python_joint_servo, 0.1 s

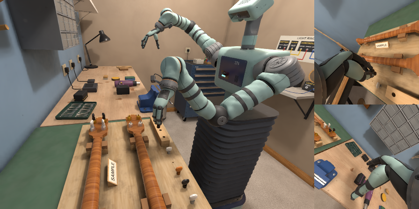R joints 149 93 -123 112 -103 77 -159, 465 -314 357, 0 0 -100, 100 0 0, 81, tips 13 -10 103, 18 89 104, 3 90 105. L joints 52 0 4 94 36 -162 116, 554 226 146, -1 1 -100, -57 -82 0, 4, tips 13 -29 105, 20 -46 106, 5 -47 105. Torso joints 279. Base. Camera 697 663 423, -26 -87 -42, -96 27 6
right.servo_j([2.606, 1.628, -2.149, 1.947, -1.801, 1.346, -2.781])
right.gripper.move(0.081)
right.move_thumb(0.013, -0.010, 0.103)
right.move_index(0.018, 0.089, 0.104)
right.move_middle(0.003, 0.090, 0.105)
left.servo_j([0.911, 0.006, 0.069, 1.641, 0.633, -2.824, 2.021])
left.gripper.move(0.004)
left.move_thumb(0.013, -0.029, 0.105)
left.move_index(0.020, -0.046, 0.106)
left.move_middle(0.005, -0.047, 0.105)
torso.move(0.279)
base.move(0.000, 0.000, 0.000)

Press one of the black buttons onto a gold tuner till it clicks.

left.servo_j([0.925, 0.089, -0.062, 1.618, 0.760, -2.671, 1.892])
left.gripper.move(0.000)
left.move_thumb(0.014, -0.040, 0.101)
left.move_index(0.019, -0.040, 0.103)
left.move_middle(0.005, -0.042, 0.103)
